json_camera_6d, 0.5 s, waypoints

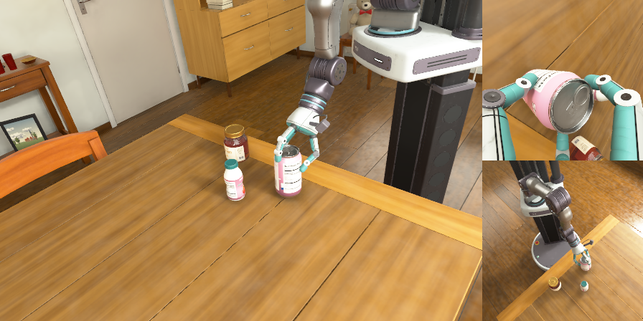R 107 0 809, -40 91 7, -90 -40 18, 62, tips 0 -39 123, 30 17 123, -35 20 123. Camera 563, -12 -82 -56
{"arm": {"position": [0.107, 0.000, 0.809], "rotation": [-0.190, -0.008, -0.982, -0.897, -0.404, 0.177], "gripper": 0.062, "thumb": [0.000, -0.039, 0.123], "index": [0.030, 0.017, 0.123], "middle": [-0.035, 0.020, 0.123]}}

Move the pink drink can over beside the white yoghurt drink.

{"arm": {"position": [0.105, -0.016, 0.797], "rotation": [-0.198, 0.011, -0.980, -0.902, -0.393, 0.178], "gripper": 0.048, "thumb": [0.000, -0.019, 0.118], "index": [0.008, 0.004, 0.114], "middle": [-0.011, 0.006, 0.116]}}
